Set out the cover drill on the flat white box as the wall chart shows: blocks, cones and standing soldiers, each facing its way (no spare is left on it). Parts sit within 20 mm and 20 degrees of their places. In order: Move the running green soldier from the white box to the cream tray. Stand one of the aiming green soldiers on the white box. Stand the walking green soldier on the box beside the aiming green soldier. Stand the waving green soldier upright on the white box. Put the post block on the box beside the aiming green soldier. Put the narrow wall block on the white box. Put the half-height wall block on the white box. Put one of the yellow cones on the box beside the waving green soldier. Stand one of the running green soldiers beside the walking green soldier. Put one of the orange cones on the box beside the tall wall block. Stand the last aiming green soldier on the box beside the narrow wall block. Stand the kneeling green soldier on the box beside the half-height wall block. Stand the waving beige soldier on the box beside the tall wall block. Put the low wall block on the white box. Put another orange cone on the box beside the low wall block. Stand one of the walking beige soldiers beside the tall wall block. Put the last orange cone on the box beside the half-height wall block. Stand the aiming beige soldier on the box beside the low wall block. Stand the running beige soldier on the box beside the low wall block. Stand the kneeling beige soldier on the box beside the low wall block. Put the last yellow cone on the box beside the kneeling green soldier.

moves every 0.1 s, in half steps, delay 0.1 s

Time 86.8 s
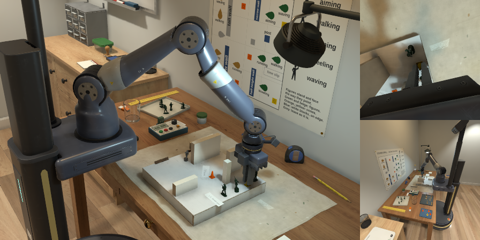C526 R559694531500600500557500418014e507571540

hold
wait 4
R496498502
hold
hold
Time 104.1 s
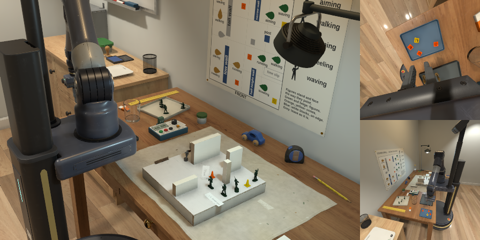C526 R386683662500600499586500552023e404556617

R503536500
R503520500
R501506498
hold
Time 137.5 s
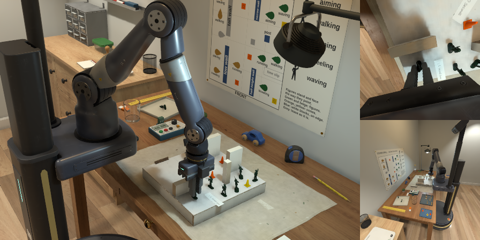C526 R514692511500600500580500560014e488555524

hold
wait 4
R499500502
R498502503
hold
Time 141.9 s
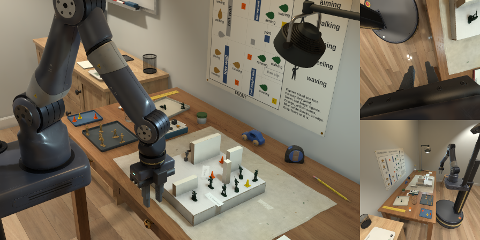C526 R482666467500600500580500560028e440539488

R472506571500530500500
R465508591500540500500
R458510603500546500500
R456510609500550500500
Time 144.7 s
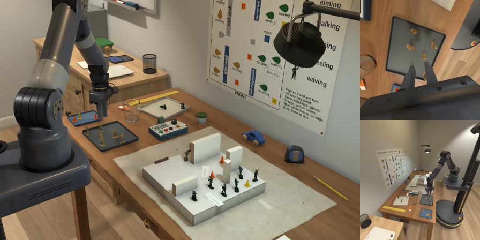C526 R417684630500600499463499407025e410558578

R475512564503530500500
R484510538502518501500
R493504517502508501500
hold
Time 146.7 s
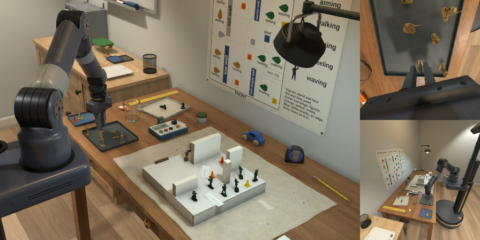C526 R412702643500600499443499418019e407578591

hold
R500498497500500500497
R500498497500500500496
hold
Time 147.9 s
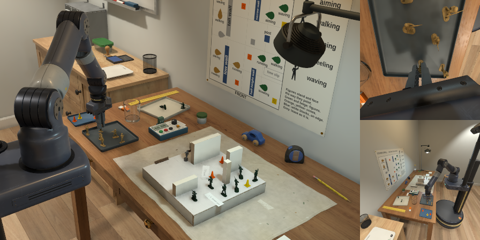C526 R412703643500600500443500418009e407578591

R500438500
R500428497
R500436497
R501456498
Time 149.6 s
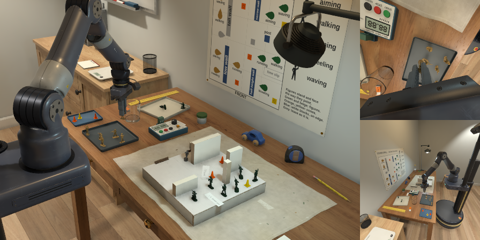C526 R442680629500600500472500404009e421560576

R610498449501466498500
R609498446500466500500
R607498450500466500500
R607498450500466500500
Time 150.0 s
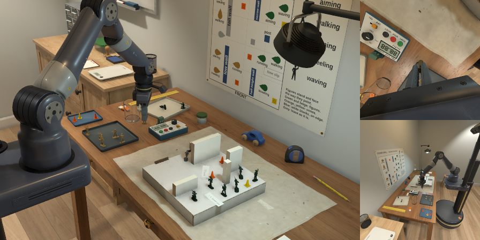C526 R463680620500600500494500400009e435560570

R608500448498466499500
R608500448498466499500
R608498448500466500500
R610498449500466500500
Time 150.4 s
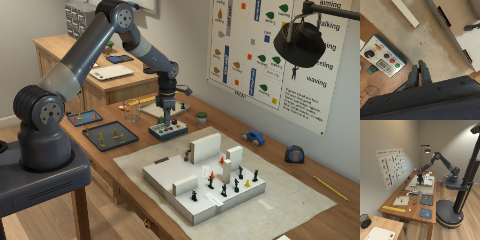C526 R490680608500600500523500403009e447563564

R607498450500466500500
R604500450500468500500
R604504450501468498500
R592520456501470498500
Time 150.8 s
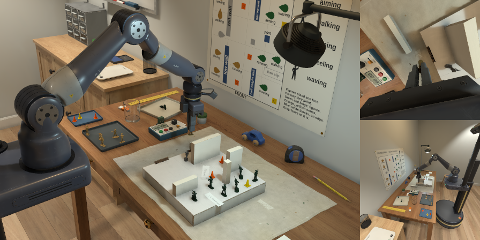C526 R511680599499600500543500410009e460570557

R576532464498476499500
R549540477498486499500
R521540488501492498500
R506532495
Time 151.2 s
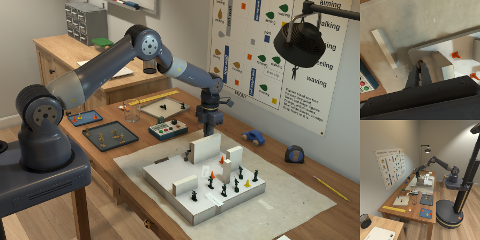C526 R528688591500600500559500419009e469581554

R501520498
hold
R498500499500500500509
R498498499
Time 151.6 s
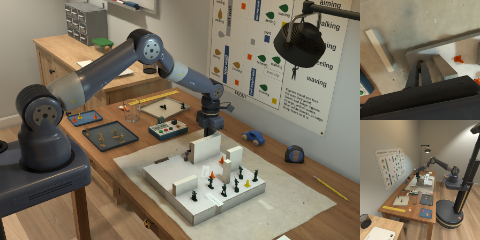C526 R529692591500600500560500420009e471584554

hold
hold
hold
hold
hold
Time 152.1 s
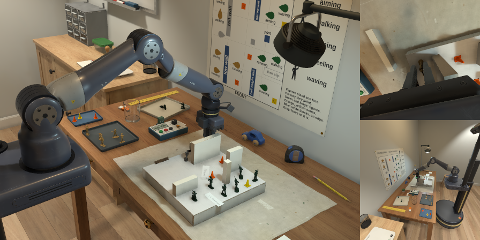C526 R529692591500600500560500420018e471584554

hold
hold
hold
R497498500
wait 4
R500496497
R500476497
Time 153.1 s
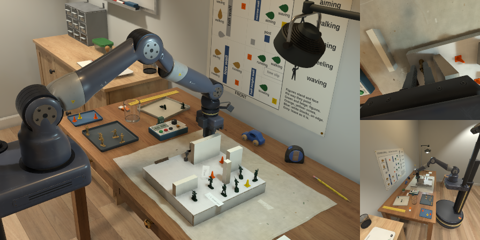C526 R528692591500600500560500420018e471584554

R499454502500500500503
R496436515
R494434535500500500510
R491456573
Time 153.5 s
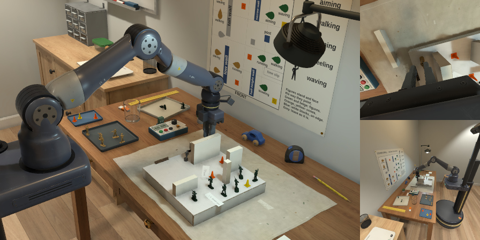C526 R528685591500600500560500420021e468579554

R487486602500500500507
R486512606
R488524590
R491540553
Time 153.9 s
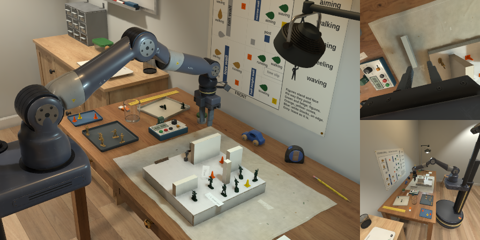C526 R526679612500600500560500420037e466587563

R497552518
R499550502
R498538499
R498518499
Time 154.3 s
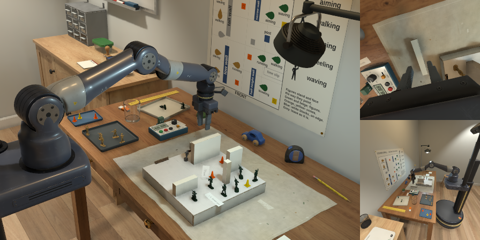C526 R525689619500600500560500420037e466598567

R500504497
hold
hold
R497520498500500500496
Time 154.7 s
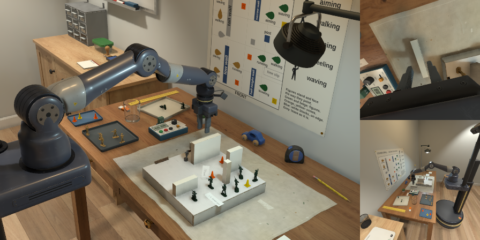C526 R525691619500600500560500420037e466600568

R497544498
R498558496
R500556497
R498546496
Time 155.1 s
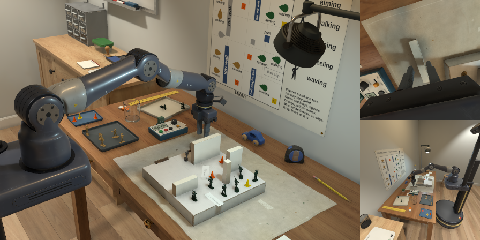C526 R525698619500600500560500420033e467605568

R498530499
R498514499
hold
hold
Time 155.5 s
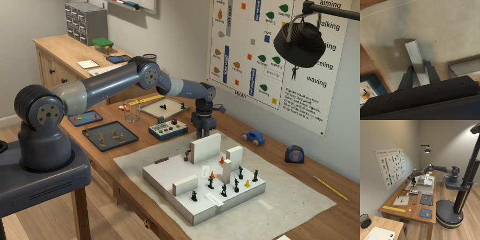C526 R524707619500600500560500420033e467611569

R500498497500498500496
hold
R498498499500500500496
hold
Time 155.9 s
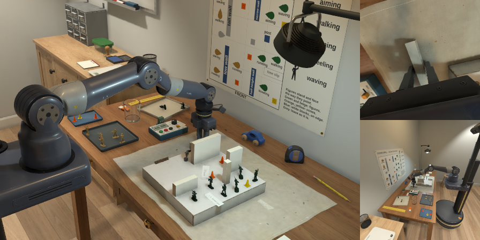C526 R524707618500600500561500421029e467611569

R498498499500500500496
hold
R500498497500500500496
hold
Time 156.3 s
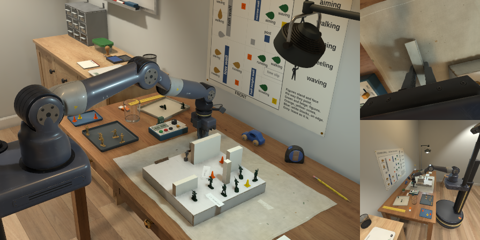C526 R524707619500600500561500420022e467611569

R501498498501500498496
hold
R498496499500500500500
R498486499
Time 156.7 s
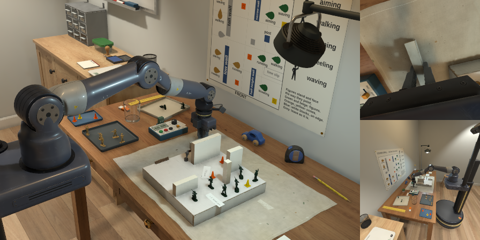C526 R525707619500600500561500420019e467611569

R498472499
R500456497
R500444497
R500438500
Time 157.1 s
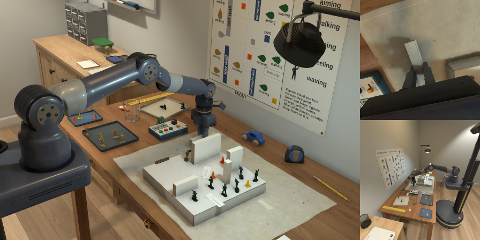C526 R524703619500600500561500420019e467606568

R498442499
R498456499
R500470497
R500484497
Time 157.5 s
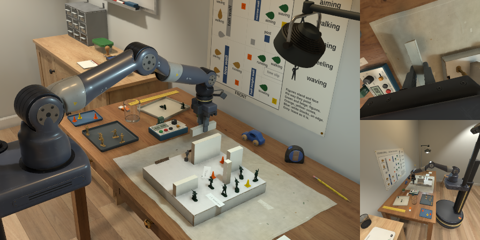C526 R524690619500600500561500421019e466598567

R500494497
hold
hold
R498476499
R498454499
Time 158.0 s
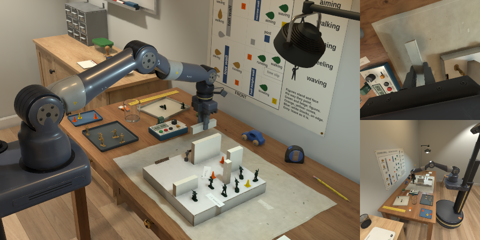C526 R525688618500600500561500421019e466597567

R498430496
R494422488
R481426461
R467446431
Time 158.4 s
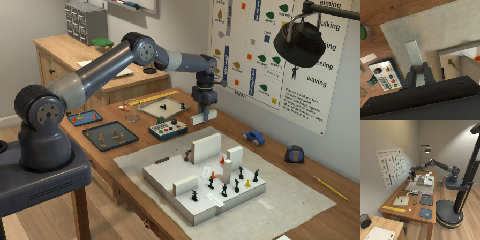C526 R524678618500600500561500421019e464588565

R456470408500502500500
R450488396
R445496390499502502500
R446498391
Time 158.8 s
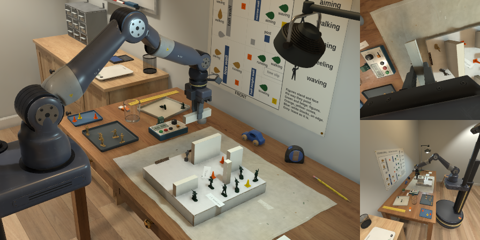C526 R517668603501600500560500420019e458566555

R447498394
R445498392499502502500
R446498391
R446500391
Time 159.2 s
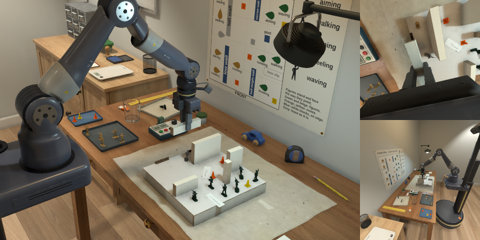C526 R504668576500600500559500419019e452552543

R451510402500502500500
R455524412
R471546441
R484562471
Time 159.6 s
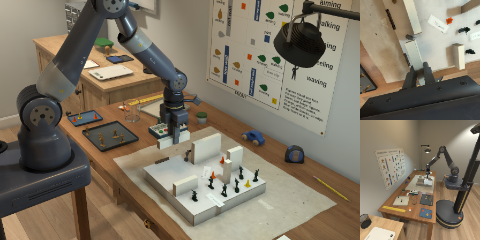C526 R494671555500600500558500418019e448545533

R494568491
R498566496
R498562499
R500552500
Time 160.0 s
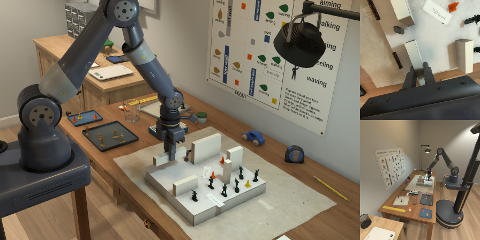C526 R492685551500600500558500418019e457552535

R500536500
R500520500
R498508499
R498502499500500500510
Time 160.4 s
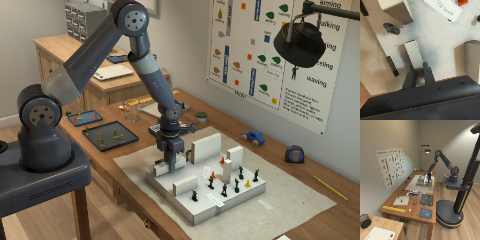C526 R492694551500600500558500418019e462558537

R498500499500500500508
hold
hold
hold
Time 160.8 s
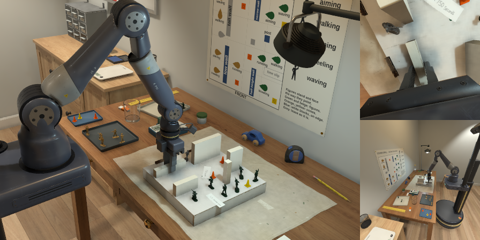C526 R492695551500600500558500418027e462559537

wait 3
R498494499
R498474499
R496452502
R485432514500498500500
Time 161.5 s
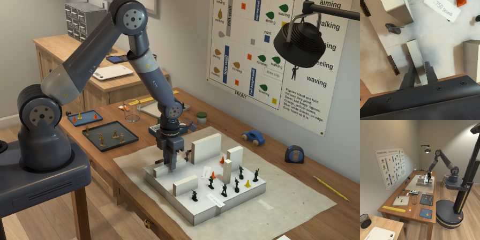C526 R492693551500600500558500418027e461557537

R469424532499496502500
R443446557499494502500
R425474578497492500500
R415492589496492502500
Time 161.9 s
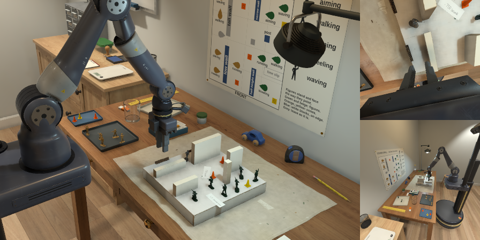C526 R482678560500600499561499420027e449547538

R411498591498492503500
R409500589498492503500
R411500591498492503500
R413500590499490504500
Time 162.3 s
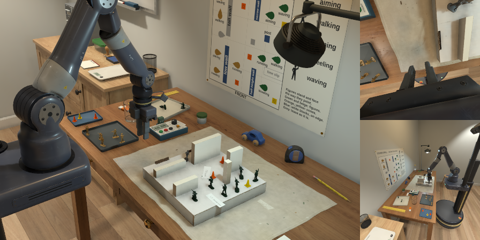C526 R463678580499600496566498425027e438546550

R411500591499490504500
R411500591499492502500
R411500591499492502500
R412500592499492504500
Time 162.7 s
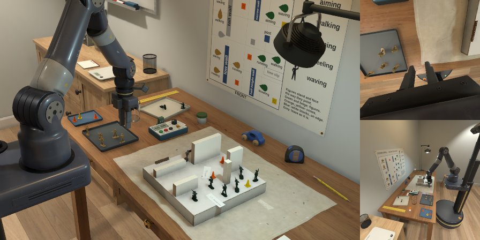C526 R444678600498600494571497429027e427548561

R412502592499490504500
R411500593499490504500
R411500591498492503500
R411500591498492503500
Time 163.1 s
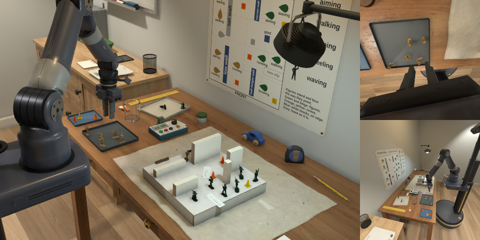C526 R426678618496600492575498434027e416553572

R413500590499492504497
R412500592499492504500
R411500591498492503500
R412500589500490503500
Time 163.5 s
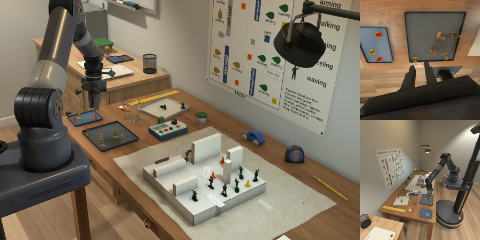C526 R404678641494599489580498440024e405563582

R415502589500490503500
R416506587499492504500
R422516579499494504500
R436536562500494503500
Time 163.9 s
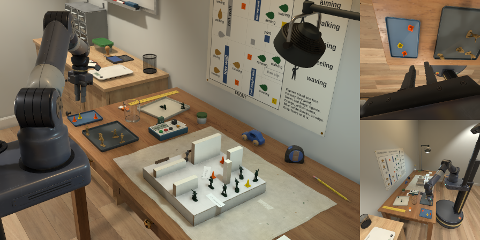C526 R385679660493599487584499445024e395579592

R455556544499496502500
R477558525
R493546510502498501500
R499524502
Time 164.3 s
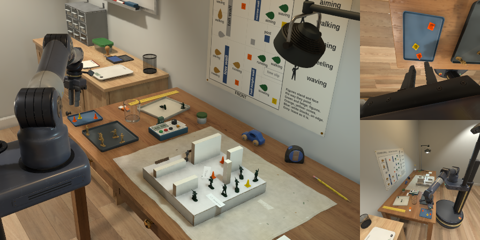C526 R377690669492599486585499447024e390600598

hold
hold
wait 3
R502498497
hold
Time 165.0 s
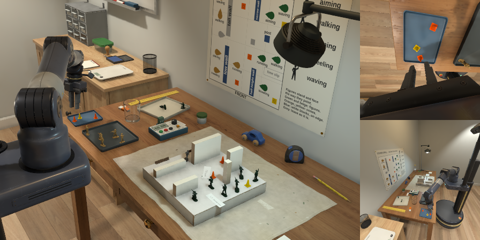C526 R377692669492599486585500448024e390602599

hold
hold
R498518496500502500497
R496538492500502500496
R494550491
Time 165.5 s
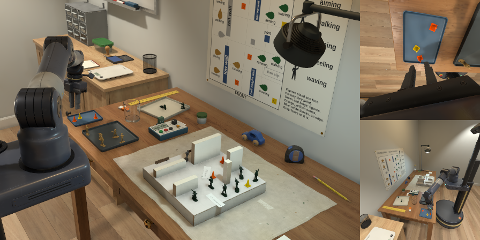C526 R377692669492599487585500448024e390603599

R494550491500500500497
R496542492
R498526493
R499510494
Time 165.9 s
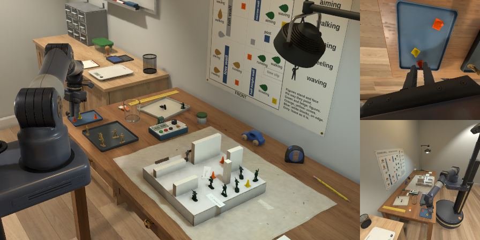C526 R376703667492599486585500447017e389609600

hold
hold
R501498498502500501497
R501498498502500501496
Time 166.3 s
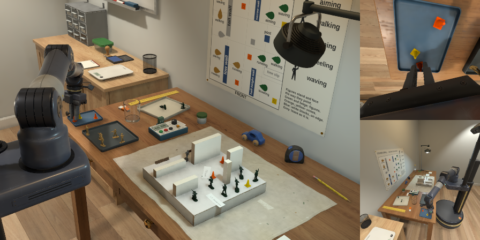C526 R376705667492599486585500447017e389610600

hold
R500498497500500500497
hold
R500498497501500498497
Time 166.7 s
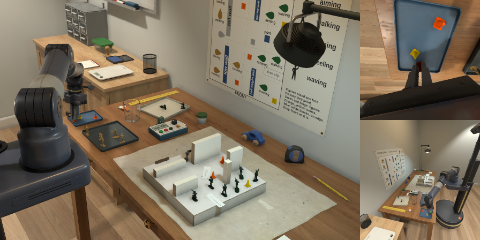C526 R376705667491599487585500447010e389609600

hold
R500498500500500500500
R501496498
R500480497
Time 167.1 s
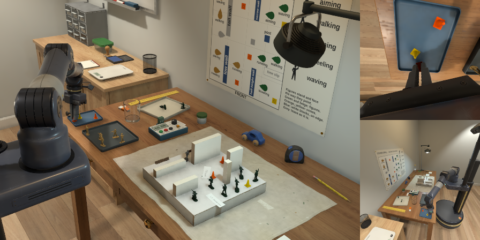C526 R376705667492599487585500447009e389609600

R500458497
R500440497
R501428498
R500434500
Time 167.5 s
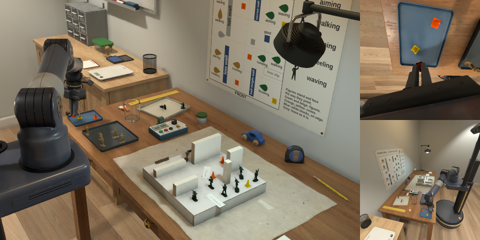C526 R376700667492599487585500447009e389603599

R501456498
R500478497
hold
hold
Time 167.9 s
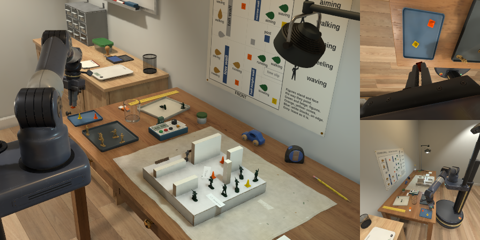C526 R376688667492599487585500447009e389596597

hold
R510478487500504500500
R522462474501510498500
R544470448502522497500
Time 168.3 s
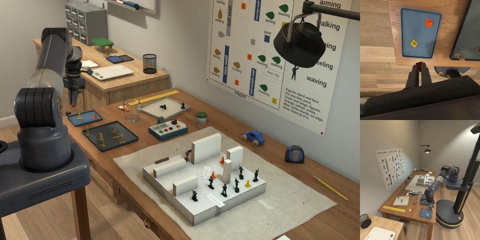C526 R377685665492599487584500445009e390594597

R565488422501532496500
R578496408501536496500
R580496405502538497500
R580498402502540497500
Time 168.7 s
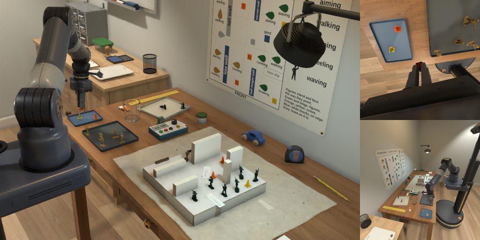C526 R391683649492599490568499427009e396574590

R580498402501540496500
R579498404500540497500
R580498402501540498500
R580498402501540498500
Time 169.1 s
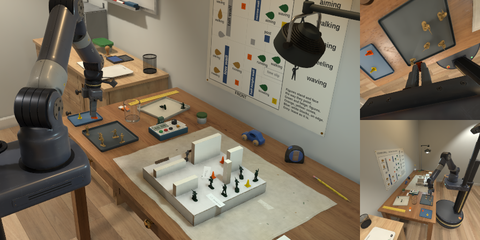C526 R407683631491599494546499411009e406560580

R581498403501540498500
R580498405501538498500
R579498404501540498500
R580498402501540498500
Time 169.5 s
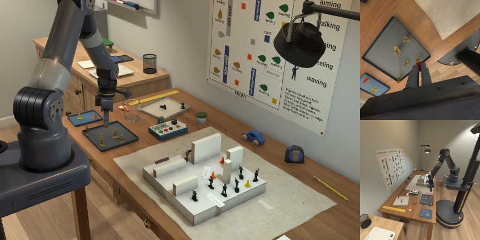C526 R427683608491600499514500401009e417552570

R579498407501538498500
R580498405500540500500
R580498405500540500500
R580500405500540500500
